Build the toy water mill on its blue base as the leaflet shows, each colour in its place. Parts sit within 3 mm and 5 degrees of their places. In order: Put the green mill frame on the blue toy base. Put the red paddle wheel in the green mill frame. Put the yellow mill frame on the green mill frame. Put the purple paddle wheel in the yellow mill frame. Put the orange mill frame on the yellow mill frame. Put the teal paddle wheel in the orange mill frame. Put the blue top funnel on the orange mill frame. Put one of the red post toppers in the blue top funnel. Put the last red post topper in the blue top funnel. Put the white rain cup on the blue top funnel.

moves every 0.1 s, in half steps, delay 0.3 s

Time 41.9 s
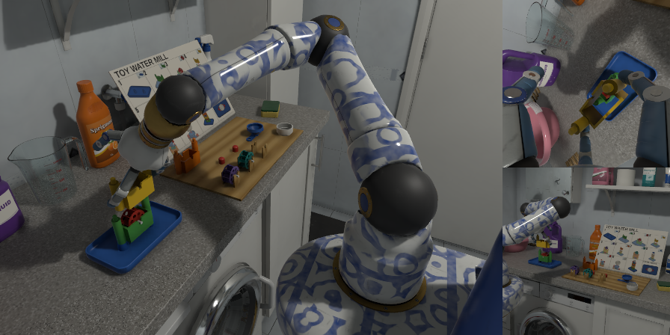C533 R435597398441574531566567465120t500424647i554529647m441531647e536542429

R499522502
R500518500
R500514500
R500508500
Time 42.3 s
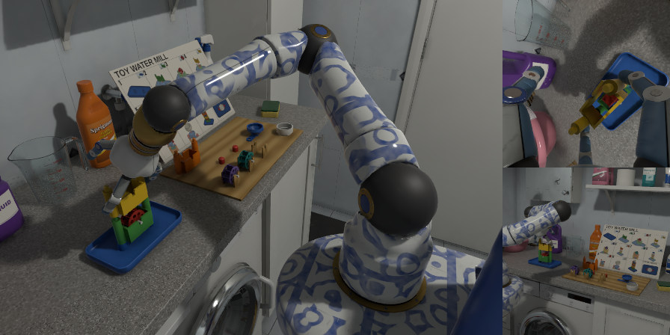C533 R430604400442576530567565465120t500424647i554529647m441531647e531546430

hold
hold
R500502500
hold
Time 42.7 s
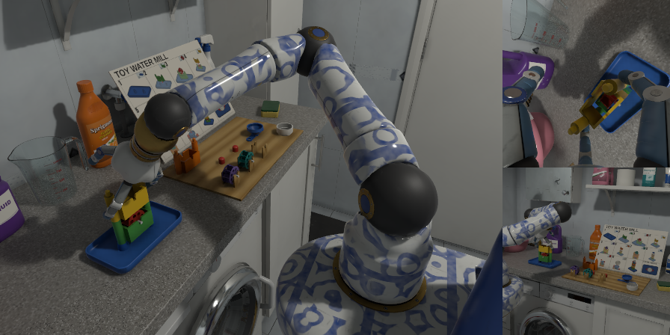C533 R430606400442575530567566465120t500424647i554529647m441531647e530547430

hold
Ri508505500m495503501
Ri507504501m496502501
Rm497502501
Ri506504500m495504500
Ri507505499m494506499
Ri506505499m496505499
hold
